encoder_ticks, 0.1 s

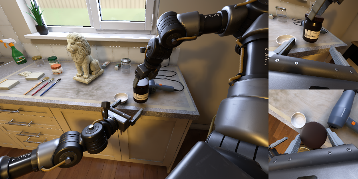R joints -28 125 38 125 -62 5 152, 494 -403 149, 43 0 -90, 0 -100 0, 79. L joints 74 -3 -100 102 8 -36 -106, 443 -286 85, 34 -93 -14, -94 -34 0, 110. Torso joints 676. Camera 118 -56 477, 63 -50 -59, -62 -78 0
1728,3471,2478,3467,1343,2107,3774,79,2886,2019,915,3209,2140,1643,839,110,676

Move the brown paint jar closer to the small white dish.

1719,3449,2463,3502,1348,2071,3782,69,2885,2020,915,3210,2141,1642,838,110,676
